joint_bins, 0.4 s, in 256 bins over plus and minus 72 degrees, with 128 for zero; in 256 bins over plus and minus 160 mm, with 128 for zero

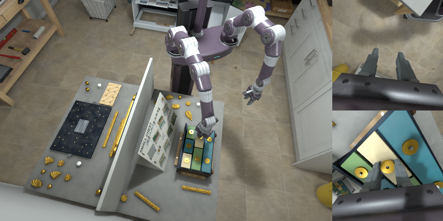R joints -3 72 12 55 0 40 61, 578 -163 126, 0 0 -100, 85 52 0, 32. L joints 10 38 41 85 1 16 74, 424 252 151, 0 0 -100, -99 10 0, 41. Torso joints 932. Base. Camera 932 -536 1255, -46 16 -87, 28 96 3

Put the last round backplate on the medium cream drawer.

128 132 125 127 128 128 128 74 128 127 129 128 128 128 128 112 127 128 128 128
